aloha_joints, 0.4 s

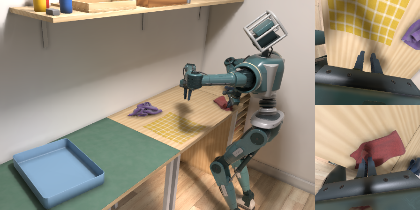R joints 76 11 -123 135 -131 106 80, 246 -110 812, 40 -30 -87, 69 -53 50, 5. L joints 90 55 -95 114 88 -86 -31, 416 226 925, 0 0 -100, 100 0 0, 19. Torso joints 385. Base. Camera -512 1896 1723, 52 -75 -41, -80 -59 6
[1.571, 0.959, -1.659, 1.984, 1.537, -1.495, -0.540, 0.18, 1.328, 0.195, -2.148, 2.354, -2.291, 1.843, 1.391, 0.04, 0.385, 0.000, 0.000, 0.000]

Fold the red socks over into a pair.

[1.571, 0.959, -1.659, 1.984, 1.538, -1.495, -0.541, 0.18, 1.373, 0.185, -2.154, 2.365, -2.246, 1.795, 1.416, 0.22, 0.384, 0.000, 0.000, 0.000]
